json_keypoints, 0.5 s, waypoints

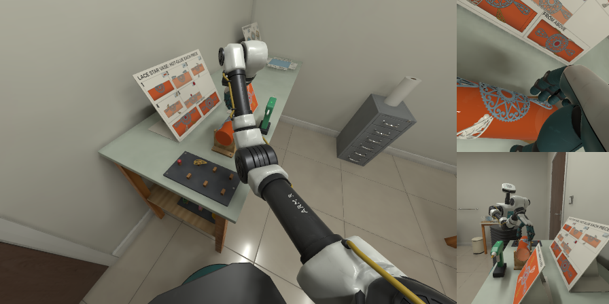R 680 -278 154, -12 -27 -95, 90 37 -22, 72, tips 15 5 124, 21 92 126, 4 90 125, -12 93 122, -28 93 108. Base. Camera 167 -32 502, 62 -27 -74, -34 -94 6
{"arm": {"points": [693.9, -245.4, 268.7, 638.7, -295.4, 164.0, 721.2, -261.2, 144.2], "thumb": [15.5, 4.5, 124.5], "index": [20.6, 91.9, 125.8], "middle": [4.2, 90.2, 125.4], "ring": [-12.0, 92.6, 121.7], "little": [-27.9, 93.1, 107.5]}, "base": [0.0, 0.0, 0.000]}

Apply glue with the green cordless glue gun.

{"arm": {"points": [607.7, -433.5, 293.3, 611.9, -383.8, 174.5, 697.0, -411.8, 203.0], "thumb": [15.5, 2.0, 124.3], "index": [20.6, 90.5, 125.8], "middle": [4.2, 91.2, 125.4], "ring": [-12.0, 92.4, 121.7], "little": [-27.1, 93.0, 108.0]}, "base": [-0.1, 0.0, 0.000]}
